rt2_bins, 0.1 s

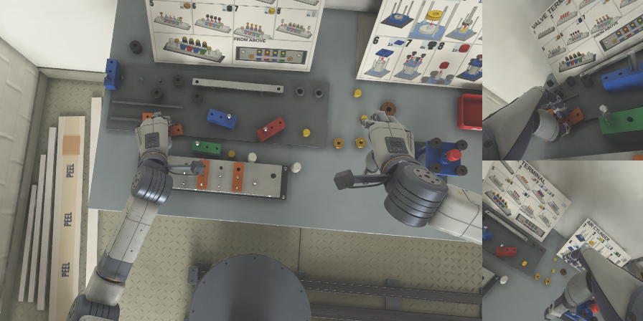R 498 -162 264, 0 0 -100, 100 1 0, 96, tips 15 -12 123, 21 106 124, 4 106 125, -13 107 122, -28 104 102. L 552 284 27, 29 0 -96, -93 -25 -28, 11, tips 15 -32 124, 23 -57 125, 6 -60 125, -9 -40 59, -21 -40 54. Camera 325 86 1078, 16 0 -99, 9 -100 1

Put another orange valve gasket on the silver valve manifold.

0 128 128 128 128 128 128 0 128 128 128 128 128 128 128 128 128 128 128 128 128 128 128 127 128 131 128 128 128 255 128 128 128 128 128 128 128 128 128 128 128 128 128 128 128
